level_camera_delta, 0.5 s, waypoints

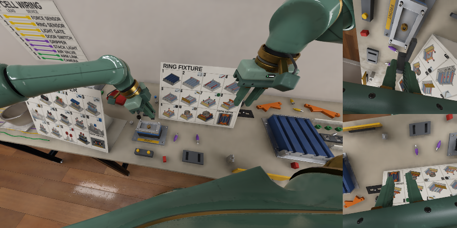R 220 256 244, 0 100 0, -100 0 5, 24. L -83 380 293, 41 91 -5, 7 3 100, 14. Base. Camera 551, 0 80 61, 100 0 0

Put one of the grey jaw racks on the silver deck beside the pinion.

R500500499500500500500 L500500500500500500486 B499496513
